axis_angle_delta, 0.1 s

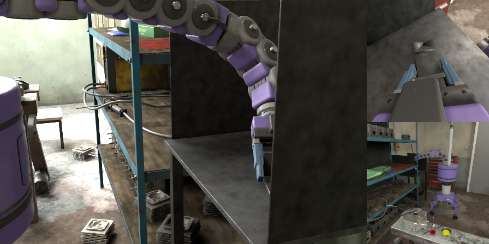R 636 -174 131, -32 -65 -69, -89 45 -1, 65. Base. Camera 156 -796 470, 38 88 -28, 92 -40 -1

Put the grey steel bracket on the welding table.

position: 0.0 0.1 0.1; rotation: -0.98 -0.18 0.06 0.7; gripper: 5.5
base: 0.0 0.0 0.0
